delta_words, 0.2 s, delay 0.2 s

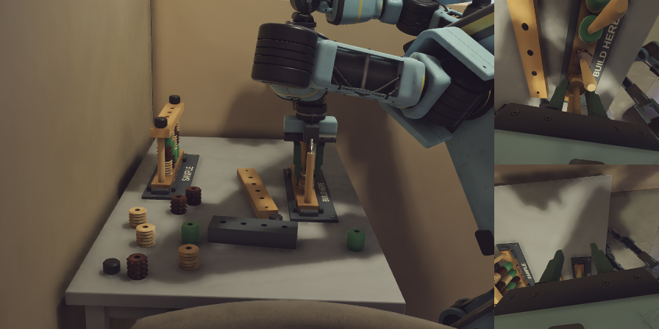R 153 282 1638, -1 100 0, 99 1 14, 50. L 145 422 1252, 0 100 0, 100 0 -1, 34. Base. Camera 504, 1 31 95, 100 -3 0

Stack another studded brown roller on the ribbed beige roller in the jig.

R right 0 L up 3 open 13 B500500500
